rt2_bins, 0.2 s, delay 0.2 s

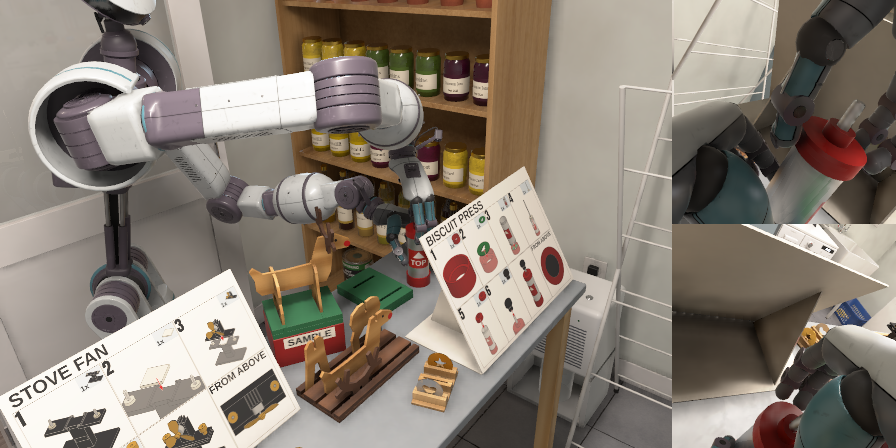R 657 -121 153, -1 0 -100, -3 -100 0, 67, tips 21 15 153, 34 101 154, 9 102 155. L 652 -110 67, -1 -84 -54, -100 1 0, 25, tips 22 -29 153, 22 -93 155, 9 -56 79. Base. Camera 333 -1319 840, 9 88 -47, 99 -15 -8

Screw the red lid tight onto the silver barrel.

0 128 128 128 129 129 211 112 128 128 128 128 128 128 128 128 128 128 128 128 128 128 128 232 128 128 128 128 128 128 128 128 128 128 128 128
